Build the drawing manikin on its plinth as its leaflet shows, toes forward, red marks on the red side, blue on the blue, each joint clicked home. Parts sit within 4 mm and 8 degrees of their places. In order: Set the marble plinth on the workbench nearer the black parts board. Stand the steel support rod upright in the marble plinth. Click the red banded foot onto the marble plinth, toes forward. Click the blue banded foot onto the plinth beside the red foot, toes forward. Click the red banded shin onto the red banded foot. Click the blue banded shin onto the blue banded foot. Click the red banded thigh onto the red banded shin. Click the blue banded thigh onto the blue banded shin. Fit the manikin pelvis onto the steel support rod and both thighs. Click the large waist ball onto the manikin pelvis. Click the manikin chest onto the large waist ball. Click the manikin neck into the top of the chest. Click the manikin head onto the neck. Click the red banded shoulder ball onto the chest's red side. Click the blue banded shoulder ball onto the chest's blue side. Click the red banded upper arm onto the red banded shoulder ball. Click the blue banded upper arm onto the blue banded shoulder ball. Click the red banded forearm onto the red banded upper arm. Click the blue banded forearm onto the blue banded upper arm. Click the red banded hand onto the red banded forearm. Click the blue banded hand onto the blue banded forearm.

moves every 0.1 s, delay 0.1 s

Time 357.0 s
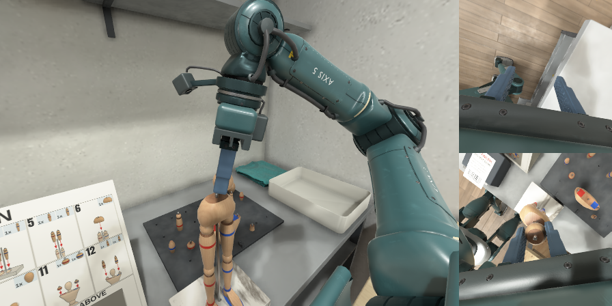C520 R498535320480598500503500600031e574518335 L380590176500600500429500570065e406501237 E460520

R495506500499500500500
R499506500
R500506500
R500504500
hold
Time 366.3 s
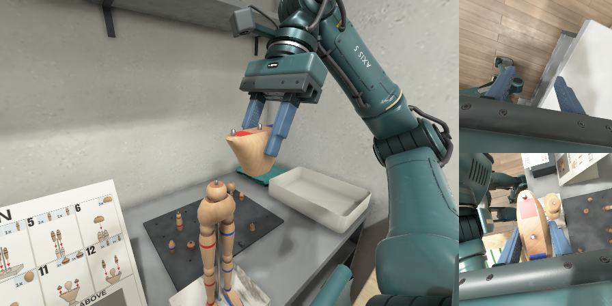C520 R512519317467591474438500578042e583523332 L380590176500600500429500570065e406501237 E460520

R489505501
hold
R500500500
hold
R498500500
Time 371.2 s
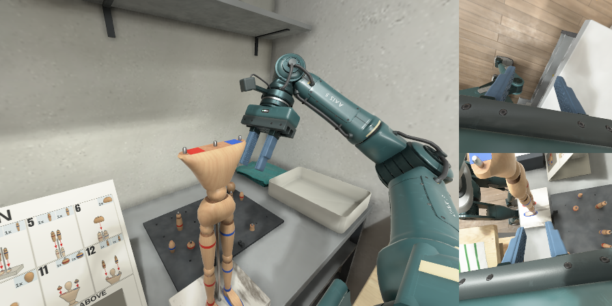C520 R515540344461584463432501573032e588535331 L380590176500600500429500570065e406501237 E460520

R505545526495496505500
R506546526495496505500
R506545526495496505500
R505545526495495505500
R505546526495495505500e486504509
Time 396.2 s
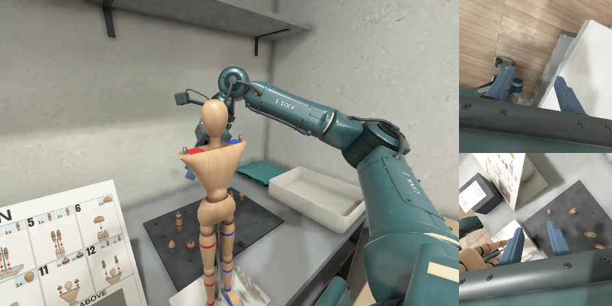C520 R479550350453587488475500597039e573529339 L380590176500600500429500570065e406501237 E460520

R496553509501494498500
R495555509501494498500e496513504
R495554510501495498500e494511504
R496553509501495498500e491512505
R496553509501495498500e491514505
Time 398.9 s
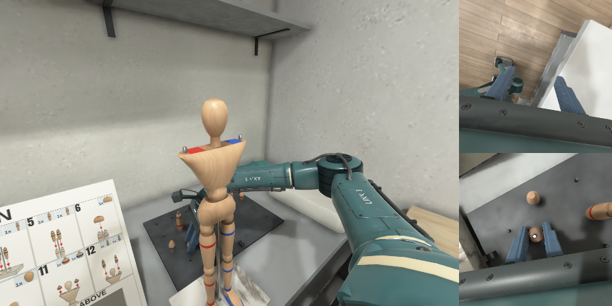C520 R473608359461591483459500591022e563544344 L380590176500600500429500570065e406501237 E460520

hold
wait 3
R500490500
R500478500
R501465498
R502457495500499500500
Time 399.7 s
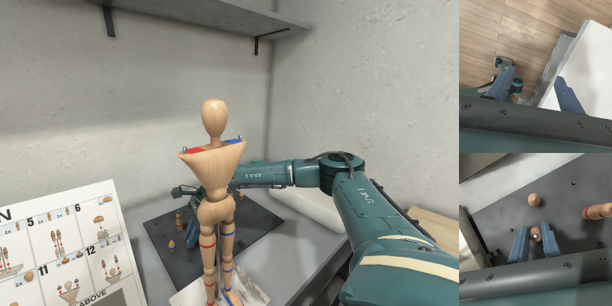C520 R473602359461591483459499591020e564541343 L380590176500600500429500570065e406501237 E460520

R503451492
R503449490e504481497
R503448489e502480497
R503449489500499500500e501482497
R503449490
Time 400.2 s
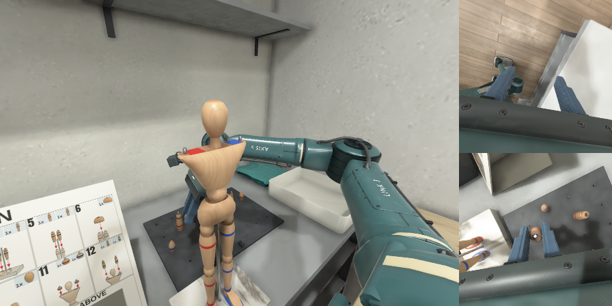C520 R474577355461591483458499591020e567534342 L380590176500600500429500570065e406501237 E460520

R503448490499499500500
R504449489499499499500
R503448489
R503447490500499500500e492478496
R503449490500499500500e491477495
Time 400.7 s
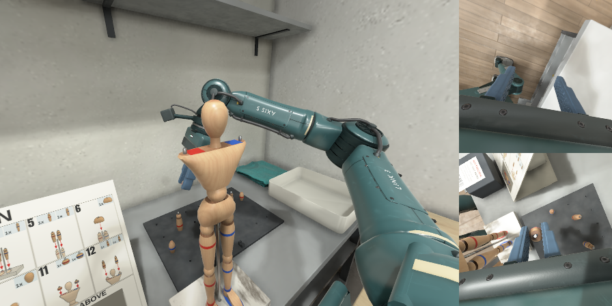C520 R476546348462591482456500590020e564522340 L380590176500600500429500570065e406501237 E460520

R503449490e491478494
R503449489500499500500
R503449489
R503449489
R504450486500499500500
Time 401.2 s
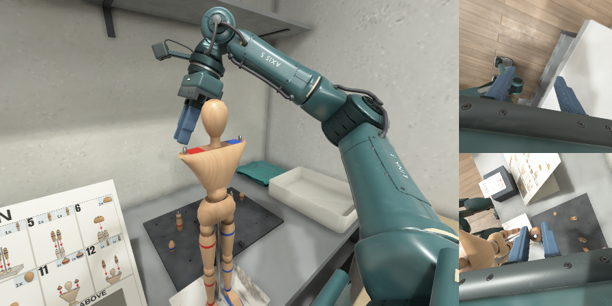C520 R479517342462591481455500589020e557510336 L380590176500600500429500570065e406501237 E460520

R505453483
R506460479e492477487
R508471475500499500500
R510485470
R511498467
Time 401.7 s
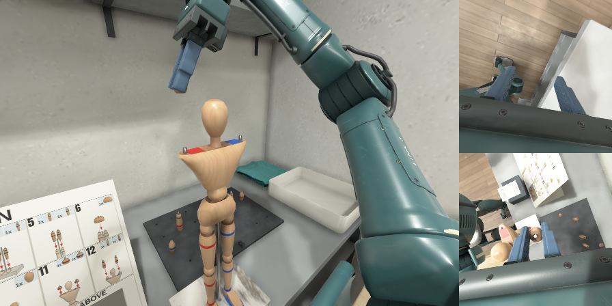C520 R482497332462591481454499589020e554501331 L380590176500600500429500570065e406501237 E460520

R514506460
R515512455500499500500
R515516455e522505497
R514519459e520505497
R512519468e516506499
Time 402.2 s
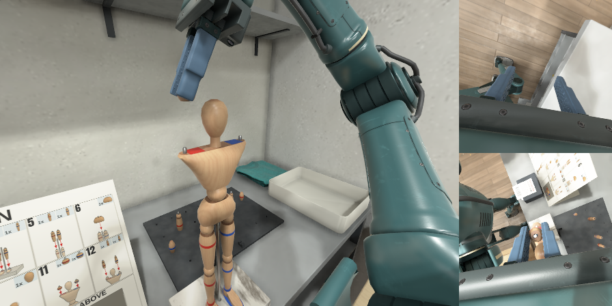C520 R489501310462591481453499588020e563502330 L380590176500600500429500570065e406501237 E460520

R508518479499499500500e511507500
R504519489e508508502
R501518496e506508503
R500511500e504505502
hold
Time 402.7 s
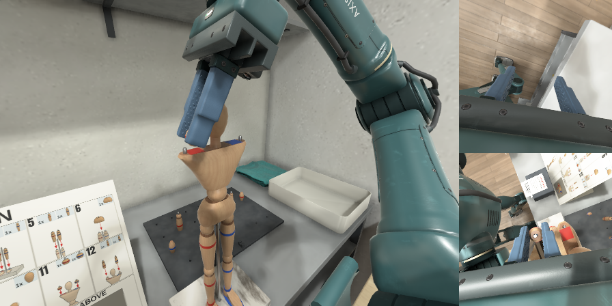C520 R492511300463591480452499588020e570506330 L380590176500600500429500570065e406501237 E460520

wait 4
R500499500
hold
hold
hold
R494501510
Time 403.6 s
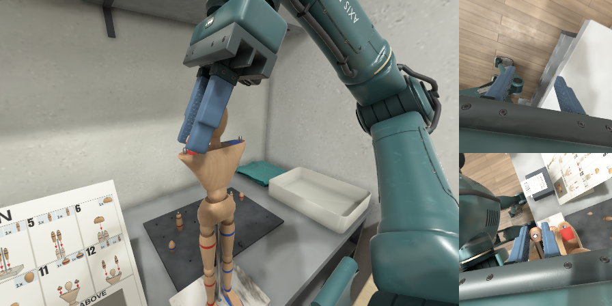C520 R492512300463591480452499588020e570506330 L380590176500600500429500570065e406501237 E460520

R489502519500500499500
R487503524
R487503523
R491503515
R496504506
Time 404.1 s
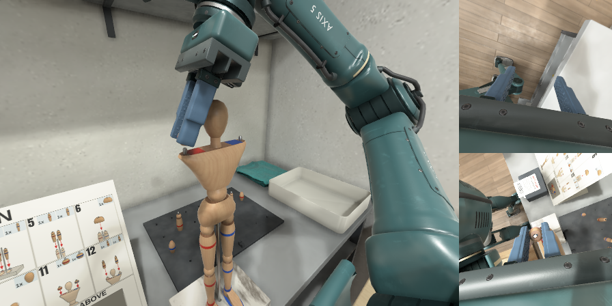C520 R487513309464591480452500588020e566507332 L380590176500600500429500570065e406501237 E460520

R499506501
R500507500
hold
hold
hold
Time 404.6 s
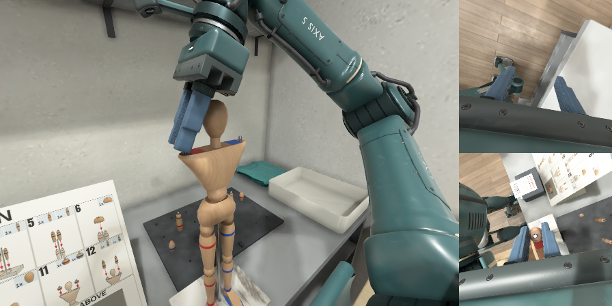C520 R486516311463591480452500588020e566509333 L380590176500600500429500570065e406501237 E460520

R501504500
R501508500
R500509500
R500510500
R500510501
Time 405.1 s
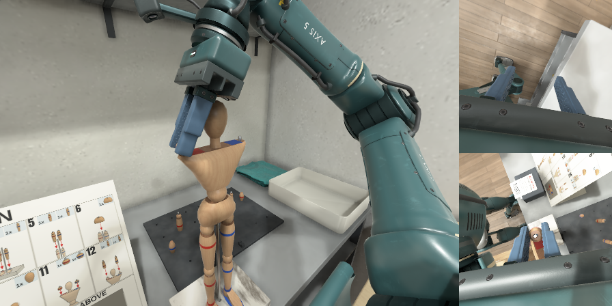C520 R486517311462590480452499588020e567510334 L380590176500600500429500570065e406501237 E460520

hold
hold
R501511501
hold
R501512502
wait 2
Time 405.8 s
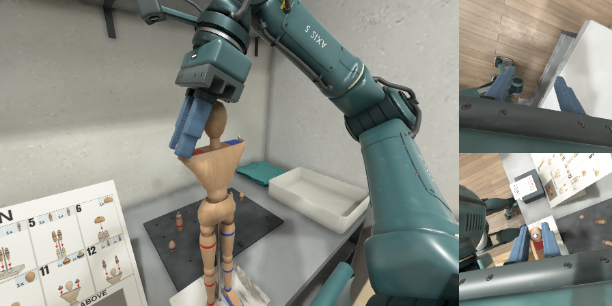C520 R486517311461590480452499588020e568511334 L380591176500600500429500570065e406501237 E460520

hold
R501507501e500497498
R501502501
R500500501
R500498500
R500498500
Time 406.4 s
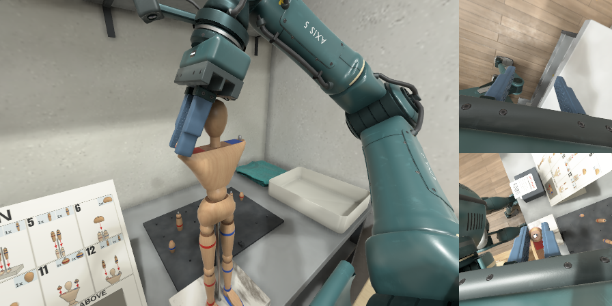C520 R486517311463591480452500588020e568509333 L380590176500600500429500570065e406501237 E460520

hold
hold
R500498500500500500511
hold
hold
hold
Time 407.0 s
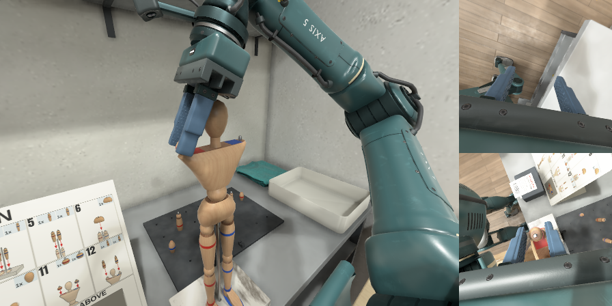C520 R486516311463591481453500588031e567509333 L380590176500600500429500570065e406501237 E460520

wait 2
R500491500
R499480501
R499474507500502500500
R499473516500504500508
R499475529501507500500
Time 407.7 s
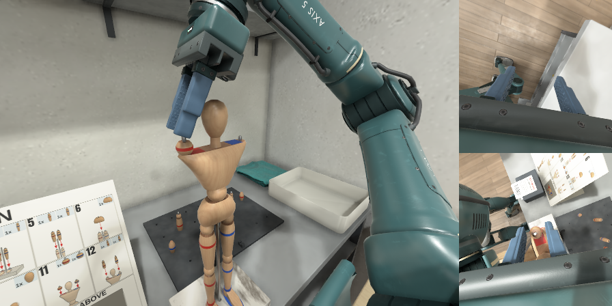C520 R486508313463591481454500589032e563504332 L380590176500600500429500570065e406501237 E460520

R499479539501510500500
R499483547500512500500e493493497
R499486551500513500500
R499490551501513500500
R499497548501513500500
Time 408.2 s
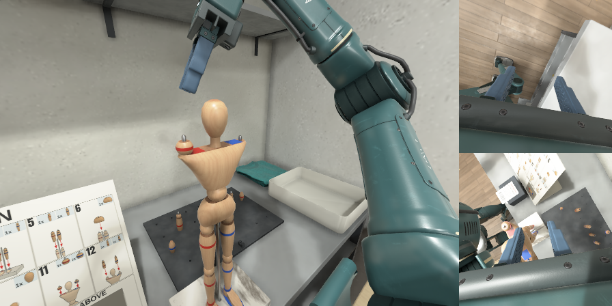C520 R486498334460591488471500596039e559501331 L380590176500600500429500570065e406501237 E460520

R499508544501513500500
R499519538501513500500
R500532533501514500500
R500542529500514501500
R500548524500514501500e522522507
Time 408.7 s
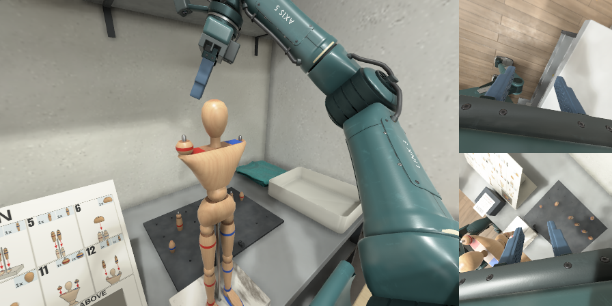C520 R486507358458591499498500600039e561507334 L380590176500600500429500570065e406501237 E460520

R500551520500514500500
R501550516500513500500
R501551515500513500500
R501552516501513500500
R500552516501513500500
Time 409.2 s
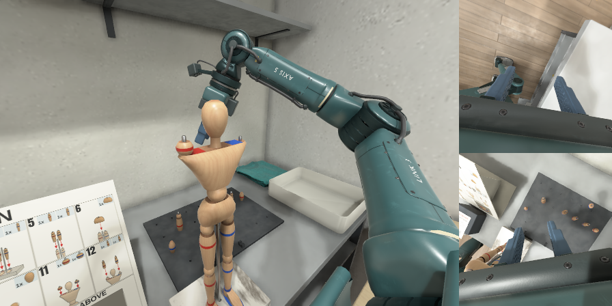C520 R486532367459591509521500598039e569517336 L380590176500600500429500570065e406501237 E460520

R500551515500513500500e511517501
R501550516500513501500e509513500
R501549519500514501500
R501547522500514501500
R501546527501515501500
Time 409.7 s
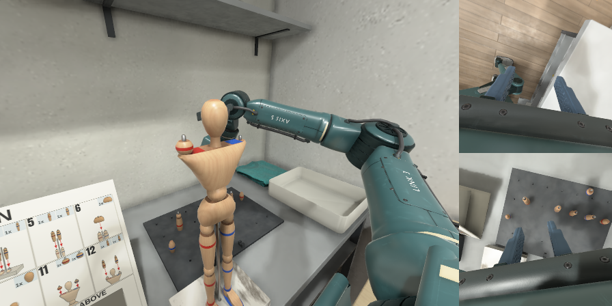C520 R486559377462590519545500589039e574526337 L380590176500600500429500570065e406501237 E460520

R502541533502516502500
R502537539503517503500
R502532544504518504500
R502527547504518504500
R502522549505518504500
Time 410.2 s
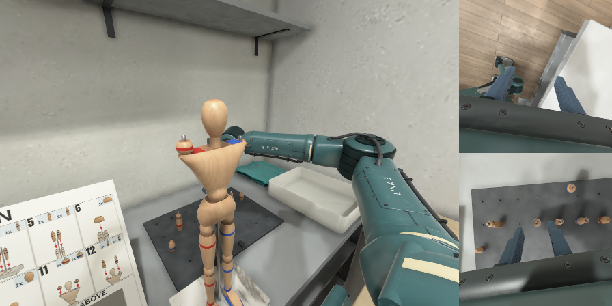C520 R487581396466588534570500571039e571533340 L380590176500600500429500570065e406501237 E460520

R502520550505518503500e475503508
R502519548505517503500
R501518541505514503500
R500519533504510502500
R498518522502506501500
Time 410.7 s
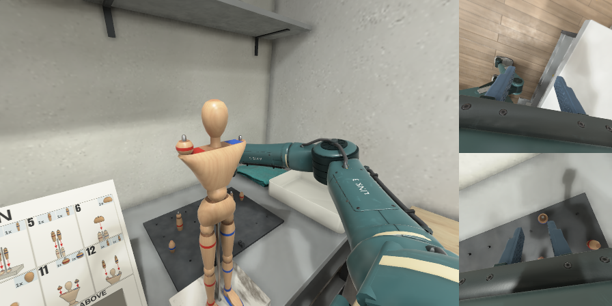C520 R488593421474583549589500546039e558536345 L380590176500600500429500570065e406501237 E460520

R497516512
R498510506
hold
hold
hold
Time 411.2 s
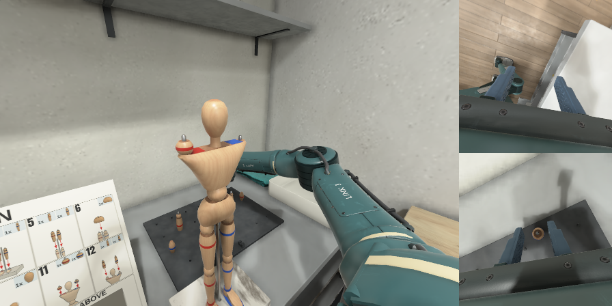C520 R488600428476582552591500542039e551541346 L380590176500600500429500570065e406501237 E460520

R499506501
R499513502
R499517502
R500516501
R500510500
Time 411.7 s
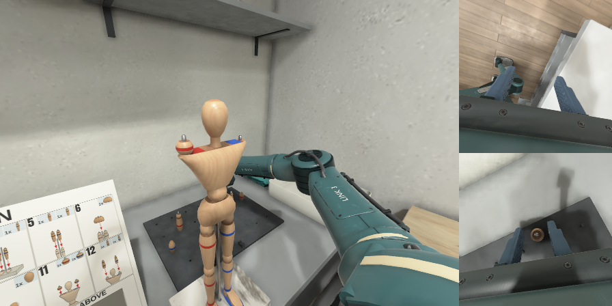C520 R487606428476582552591500542039e550543346 L380590176500600500429500570065e406501237 E460520

R500504500
R500501500
hold
R500500500500500500460
hold
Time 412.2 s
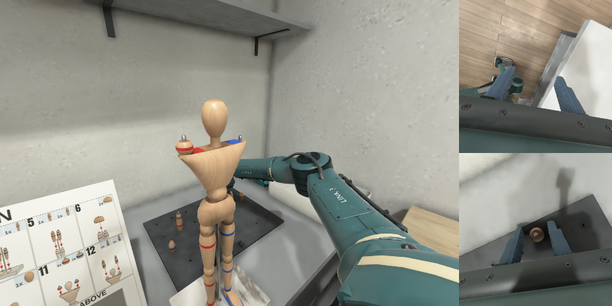C520 R487608428476582552591500542039e549544346 L380590176500600500429500570065e406501237 E460520

hold
hold
hold
hold
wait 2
R500490501
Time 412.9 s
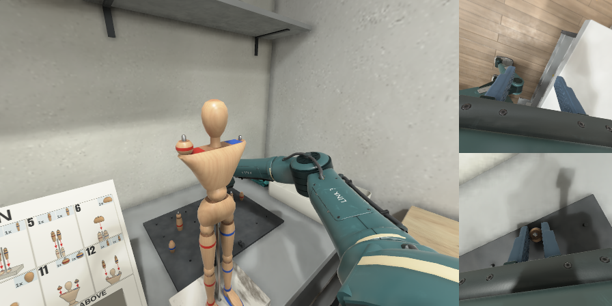C520 R487608428476582552591500542020e549544346 L380590176500600500429500570065e406501237 E460520

R501480500
R503473492500497500500
R504471484500493500500
R507467474500490500500
R508465466500487500500
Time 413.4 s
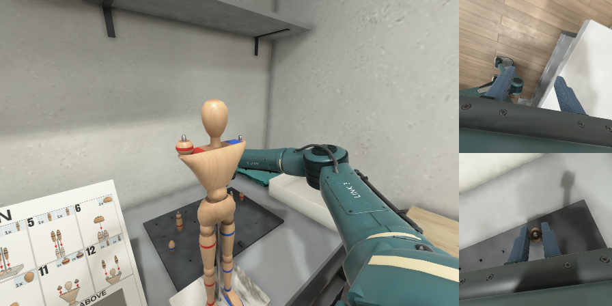C520 R489595424472582551588500548020e556539345 L380590176500600500429500570065e406501237 E460520

R509464462500485500500
R510463461499485500500e536490486
R510463461499485500500
R510462460499485500500
R510462460499485499500
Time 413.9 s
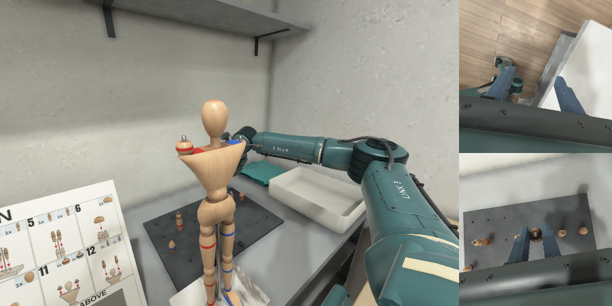C520 R494575403460581542572500570020e576534338 L380590176500600500429500570065e406501237 E460520

R510463461499485499500
R510463460499485500500
R510462460499485500500
R510462460499485500500
R510462460499485500500
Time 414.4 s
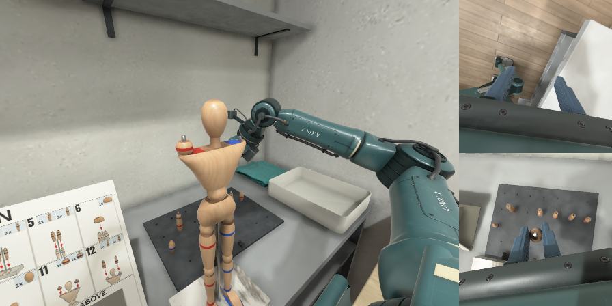C520 R499554381450581530550499586020e588535331 L380590176500600500429500570065e406501237 E460520

R510462460499485500500
R510462460499484499500
R511462459499484499500
R511461459499485500500
R511461460499485500500e500487497
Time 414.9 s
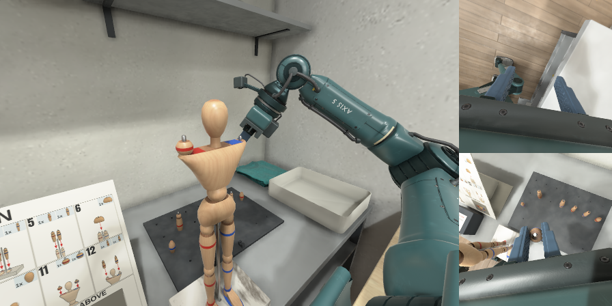C520 R506532357444582513522499598020e592533328 L380590176500600500429500570065e406501237 E460520

R510462460499484500500
R510461459499484500500
R511462460499485500500
R510465464500487500500
R508471469500489500500
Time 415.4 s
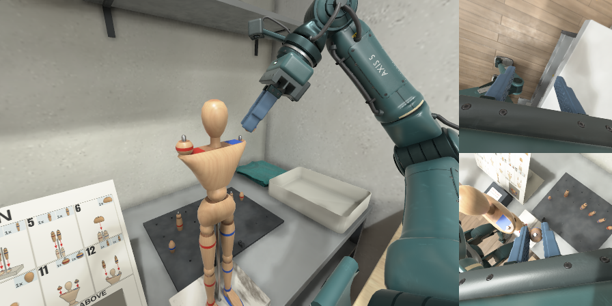C520 R511513337442582499496499600020e591527327 L380590176500600500429500570065e406501237 E460520

R506483478499491499500
R504495486499494500500
R502507494
R500514498500499500500
R500510499
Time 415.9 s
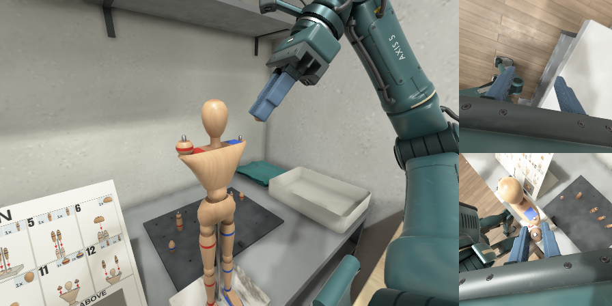C520 R514510328443582492485500599020e590524327 L380590176500600500429500570065e406501237 E460520

R500503500
R500500500
hold
R499500500
R492501499
R485502498
R482503497
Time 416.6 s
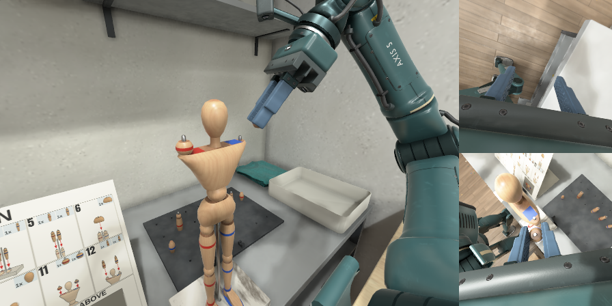C520 R512511328443582492485499599020e590525327 L380590176500600500429500570065e406501237 E460520

R483503497501500501500
R488504498
R495505499
R499506499
R500506500
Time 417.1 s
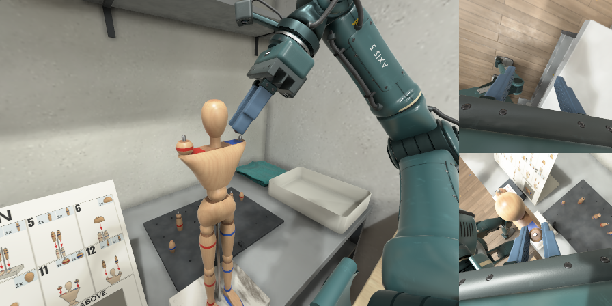C520 R505514327443582493485498599020e588523328 L380590176500600500429500570065e406501237 E460520

R500504500
hold
hold
hold
R500504500
R500508500
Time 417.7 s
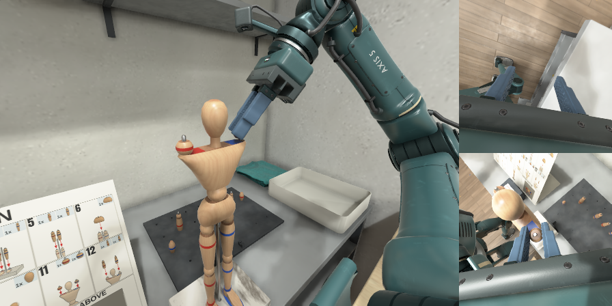C520 R505515327443582492485499599020e588525328 L380590176500600500429500570065e406501237 E460520

R500509500
R500510500
R499511500
hold
hold
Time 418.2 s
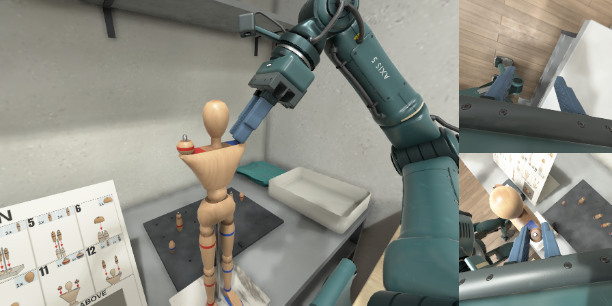C520 R506517327441581493485498599020e590527328 L380591176500600500429500570065e406501237 E460520

R498511500
R498512500
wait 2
R498507500e501497498
R498503499
R498500500
R499498500
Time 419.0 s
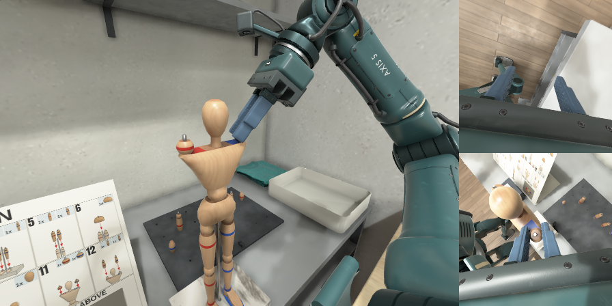C520 R505516327442581493485498599020e590525327 L380590176500600500429500570065e406501237 E460520

hold
hold
R500498500500500500511
hold
hold
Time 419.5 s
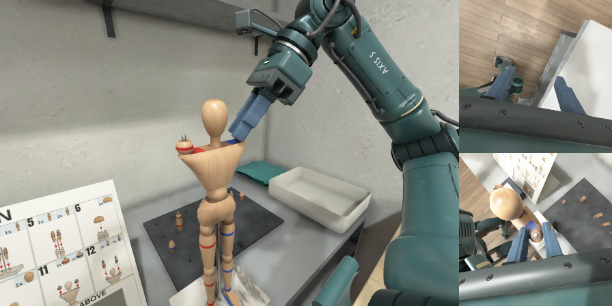C520 R505516327443582492485499599028e589524328 L380590176500600500429500570065e406501237 E460520

hold
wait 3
R509497501
R519493504
R527492507
R529494511500501500500
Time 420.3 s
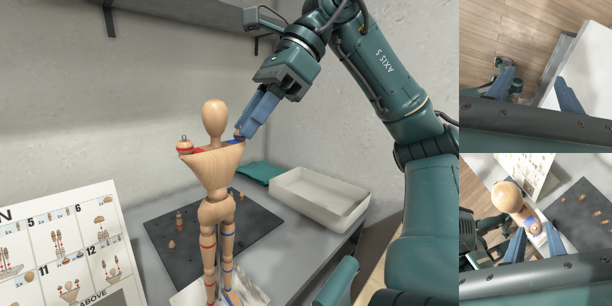C520 R509514327443582492485499599031e590525327 L380590176500600500429500570065e406501237 E460520

R520500514500502499500
R508508517500502498505
R493518520500502498500
R481526522500503498500
R473532524500504497500
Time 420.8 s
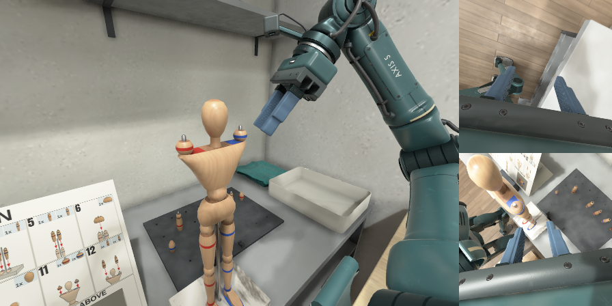C520 R516517336444583494488499599036e593529326 L380590176500600500429500570065e406501237 E460520

R469534525501504497500
R467535525501504497500
R467535524500503498500e489495507
R467535525500504498500e486493508
R468533525501504498500e482496511
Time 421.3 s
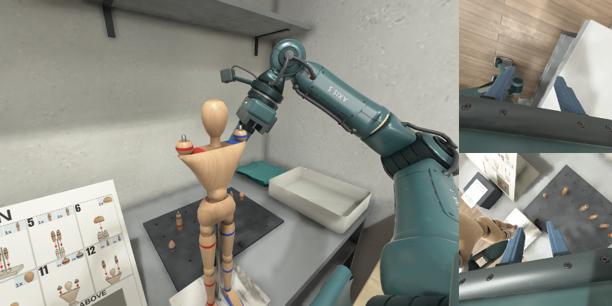C520 R500535349449586497494500600036e588529330 L380590176500600500429500570065e406501237 E460520

R467535525501504498500
R467535525500504498500
R467534525500504498500
R467534525501504498500
R467535525501504497500
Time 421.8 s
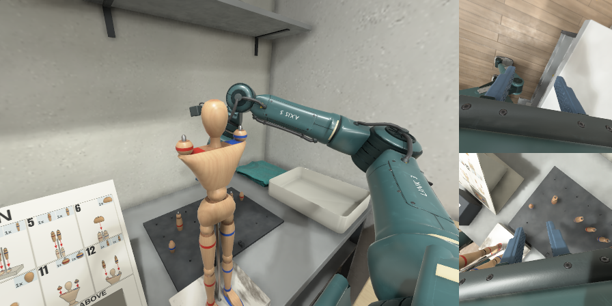C520 R482554363453588501501500600036e575527337 L380590176500600500429500570065e406501237 E460520

R467535525500504497500e466499511
R469536523500503498500e466501510
R472539521500503499500
R480542515501503499500
R487543509
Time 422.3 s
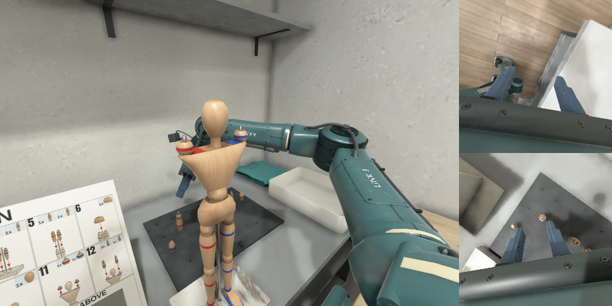C520 R465576377458590503508500600036e555530344 L380590176500600500429500570065e406501237 E460520

R494535505500501500500
R498524502
R500512500
hold
hold
